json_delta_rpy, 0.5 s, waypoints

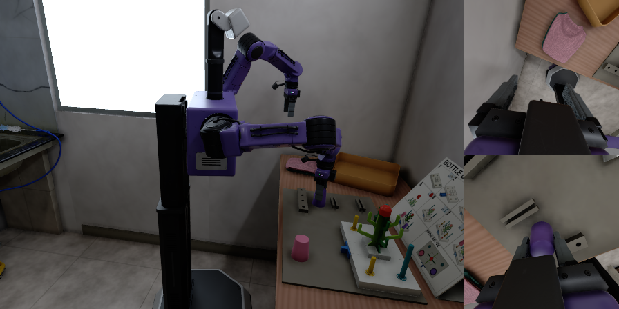R 489 -46 54, 0 0 -100, -52 -85 0, 47. L 428 402 291, 0 0 -100, 0 -100 0, 94. Base. Camera 71 -1102 639, 4 93 -37, 100 -3 3

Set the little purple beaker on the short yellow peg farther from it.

{"right": {"position": {"x": -0.2, "y": -5.0, "z": 40.0}, "rotation": {"roll": -0.1, "pitch": 0.3, "yaw": -0.7}, "grip": 0.44}, "left": {"position": {"x": -1.0, "y": 0.5, "z": 0.4}}}
